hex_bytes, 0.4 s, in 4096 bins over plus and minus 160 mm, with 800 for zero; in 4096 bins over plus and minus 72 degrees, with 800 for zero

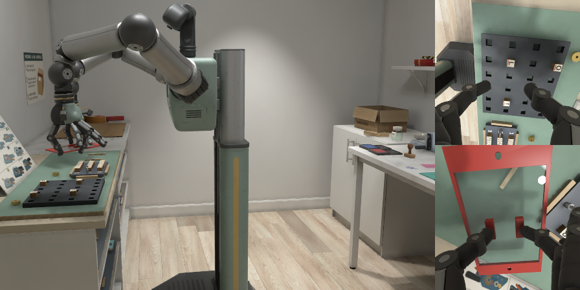R -617 342 1891, 2 100 1, 76 -1 -65, 34, tips 0 -27 144, 23 86 142, 0 24 146, -23 79 144. L -460 273 1368, 6 100 0, -98 6 -16, 43, tips 0 31 145, 23 -103 129, 0 -30 146, -23 -102 129. Base. Camera 454, 0 19 98, 100 0 0

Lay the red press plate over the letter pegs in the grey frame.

745ACC7FF80B801624D7F800800800800800800800800800800800800804800801800800800A6F800800800800800800800800800800800800800800800
